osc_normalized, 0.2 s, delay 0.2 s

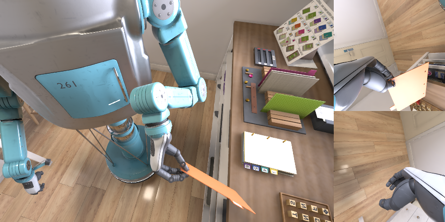R 145 -444 619, -51 -21 -84, 86 -24 -46, 40, tips 15 19 125, 21 74 125, 4 75 126. L 406 189 1017, 52 63 -57, -49 77 40, 0, tips 14 -42 124, 20 -52 125, 3 -52 126. Base. Camera 483 114 1464, -52 18 -84, 33 94 0

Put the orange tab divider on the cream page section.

[0.000, 0.000, 0.000, 0.000, 0.000, 0.000, 0.16, 0.000, 0.000, 0.000, 0.000, 0.000, 0.000, 0.000, 0.000, 0.000, 0.005, 0.071, -0.038, 0.042, 0.046, 0.014, 1.00, 0.000, 0.000, 0.000, 0.000, 0.000, 0.000, 0.000, 0.000, 0.000, 0.002, -0.001, 0.000]
